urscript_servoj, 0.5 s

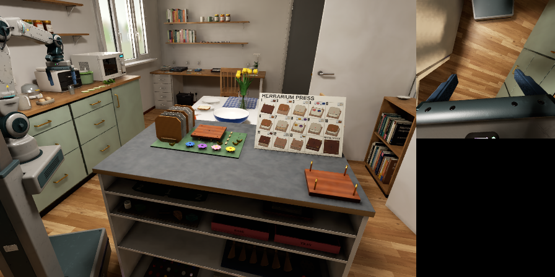R joints 23 5 9 100 -1 75 -14, 467 -107 301, 0 0 -100, 0 100 0, 110. Torso joints 516. Base. Camera -1027 -651 560, 89 -18 -42, -20 -98 -1
servoj([0.4007, 0.0959, 0.1546, 1.7453, -0.0153, 1.3018, -0.2427])
rq_move(0)
set_torso([0.516])
set_base([0.000, 0.000, 0.0000])

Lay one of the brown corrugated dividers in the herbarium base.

servoj([0.4286, 0.1863, 0.1023, 1.7478, -0.2689, 1.2613, -0.4024])
rq_move(184)
